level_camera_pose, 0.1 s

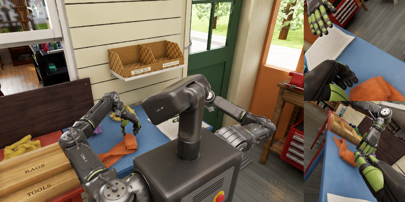R 134 645 934, -31 95 -7, -94 -32 -15, 30, tips 55 104 74, 27 143 96, 4 153 102, -18 145 98, -40 123 86. L -128 653 888, -14 99 -4, -94 -15 -29, 42, tips 15 -18 124, 21 -75 125, 4 -75 125, -12 -76 122, -27 -78 110. Base. Camera 1536, -1 46 89, 100 2 0
R533661484469595493406468485030t500500500i500500500m500500500r500500500l500500500 L468663472486599496406485471042t500500500i500500500m500500500r500500500l500500500 B500500500

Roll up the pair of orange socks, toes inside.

L471666474482598496405481476042
